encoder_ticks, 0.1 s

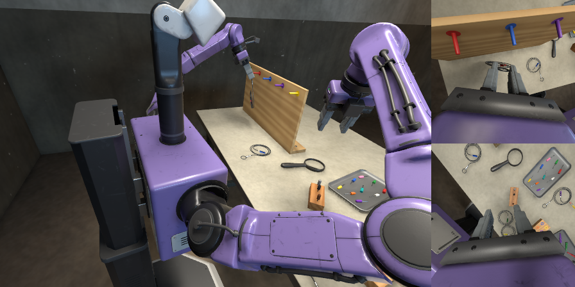R joints 138 51 86 100 -14 -115 -141, 433 -153 307, 21 32 -92, 83 -56 0, 45. L joints 141 62 66 69 81 112 -54, 558 432 283, 41 -28 -87, -46 -88 6, 25. Torso joints 569. Base. Camera -64 -488 549, 37 77 -52, 91 -41 4
3622,2624,3021,3180,1886,744,439,45,3647,2757,2804,2837,2967,3320,1435,25,569,0,0,2048

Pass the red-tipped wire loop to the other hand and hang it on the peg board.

3622,2624,3021,3181,1886,744,439,45,3659,2675,2735,2734,2866,3359,1457,0,569,0,0,2048
